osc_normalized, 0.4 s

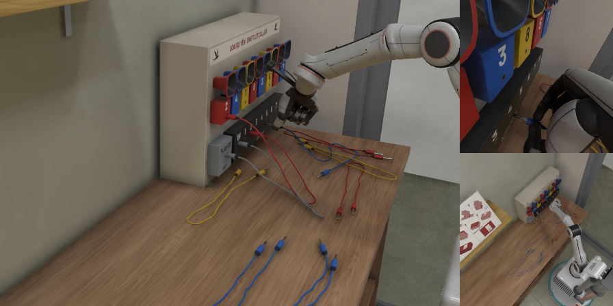R 761 -390 76, 41 3 -91, 7 -100 0, 0, tips 26 51 154, 26 79 157, 9 64 89, -14 61 79, -31 59 72. Base. Camera 173 1243 684, 39 -84 -37, -90 -43 4

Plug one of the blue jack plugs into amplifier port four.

[0.048, 0.003, 0.000, -0.003, 0.009, -0.001, 1.00, 0.001, 0.005, 0.005, 0.003, 0.000, -0.001, 0.000, 0.000, 0.000, 0.000, 0.000, 0.000, 0.000, 0.000, 0.000, 0.000, 0.000, 0.000]
